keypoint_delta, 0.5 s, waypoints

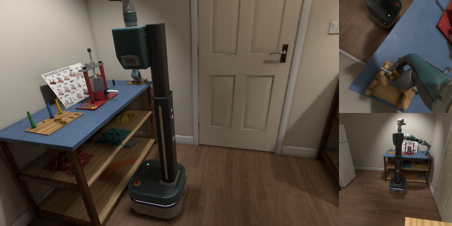R -337 551 1965, 15 86 48, -25 50 -83, 24, tips 15 28 124, 25 67 125, 6 67 125, -10 42 56, -22 41 51. Base. Camera 1349, -3 43 90, 100 7 0

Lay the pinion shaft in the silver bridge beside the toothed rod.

R501482499495508488503493513t504537484i497480493m499482492r500500501l500500500 B500500500
